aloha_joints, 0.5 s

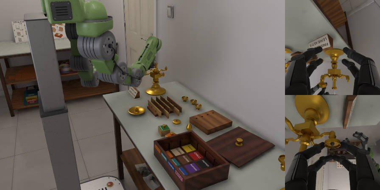R joints -40 34 17 66 61 -103 -98, 500 317 982, 4 66 -75, -100 5 0, 35, tips 18 -25 146, 18 26 146, -18 7 141, -18 -7 141. L joints 61 -8 33 88 101 -142 -113, 404 429 874, 55 -39 -74, 58 82 0, 53, tips 18 35 147, 18 -34 146, -18 -35 146, -18 35 147. Torso joints 697. Base. Camera -123 -1127 1495, 35 84 -42, 92 -40 -2
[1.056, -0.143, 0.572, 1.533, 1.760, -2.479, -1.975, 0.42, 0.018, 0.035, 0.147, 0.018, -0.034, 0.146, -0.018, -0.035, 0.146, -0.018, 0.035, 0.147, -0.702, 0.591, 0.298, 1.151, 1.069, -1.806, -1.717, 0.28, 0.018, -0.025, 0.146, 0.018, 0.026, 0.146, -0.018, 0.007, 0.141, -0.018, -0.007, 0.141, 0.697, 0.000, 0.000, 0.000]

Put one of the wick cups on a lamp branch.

[1.006, -0.140, 0.691, 1.510, 1.828, -2.557, -1.805, 0.42, 0.019, 0.034, 0.147, 0.018, -0.035, 0.146, -0.018, -0.035, 0.146, -0.018, 0.035, 0.147, -0.701, 0.587, 0.303, 1.155, 1.074, -1.813, -1.713, 0.27, 0.018, -0.026, 0.146, 0.018, 0.026, 0.147, -0.018, 0.008, 0.141, -0.018, -0.008, 0.141, 0.697, 0.000, 0.000, 0.000]
